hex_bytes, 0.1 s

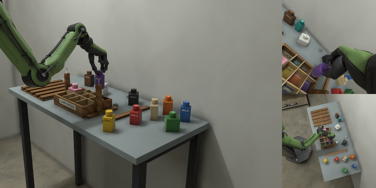R -189 361 1424, 18 97 -15, 66 0 75, 23, tips 15 28 125, 24 66 125, 6 66 126, -10 43 56. Base. Camera 557, 1 32 95, 100 -4 0

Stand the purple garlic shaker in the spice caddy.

7D17658568177FF83AEA6800800800800800800800800800800800800800800800
